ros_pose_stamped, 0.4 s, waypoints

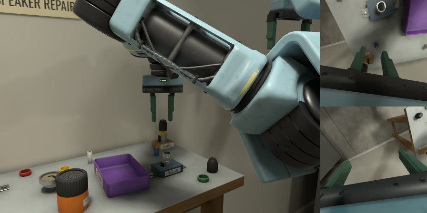R 428 -59 329, 0 0 -100, 0 100 0, 110. L 517 294 126, 0 0 -100, 25 97 0, 36. Base. Camera -152 555 298, 92 -35 -19, -36 -93 0
right_pose: {position: {x: 0.4283, y: -0.0593, z: 0.3288}, orientation: {x: 0.001, y: 1.000, z: 0.000, w: 0.001}}
right_gripper: {position: 0.1100}
left_pose: {position: {x: 0.5175, y: 0.2944, z: 0.1258}, orientation: {x: -0.128, y: -0.992, z: 0.001, w: 0.000}}
left_gripper: {position: 0.0359}
base: {forward: 0.0000, left: 0.0000, turn_left: 0.000}

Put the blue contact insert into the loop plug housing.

right_pose: {position: {x: 0.4280, y: -0.0592, z: 0.3289}, orientation: {x: 0.001, y: 1.000, z: 0.000, w: 0.000}}
left_pose: {position: {x: 0.5508, y: 0.3063, z: 0.0574}, orientation: {x: -0.170, y: -0.985, z: 0.003, w: -0.004}}
